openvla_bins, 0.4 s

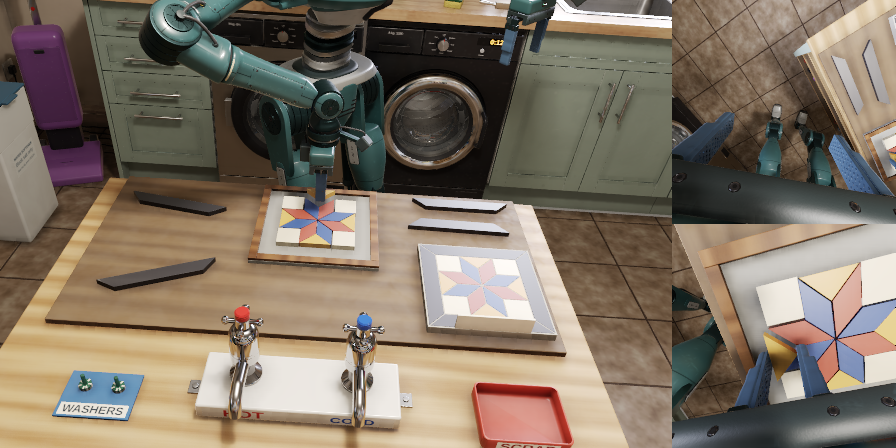R -32 -71 1205, -5 79 61, -4 61 -79, 30. L 398 -370 1223, -5 79 61, -72 40 -57, 110. Base. Camera 1546, 5 -79 -61

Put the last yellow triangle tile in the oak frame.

127 135 134 128 127 127 60 128 128 128 128 128 128 255 128 128 128
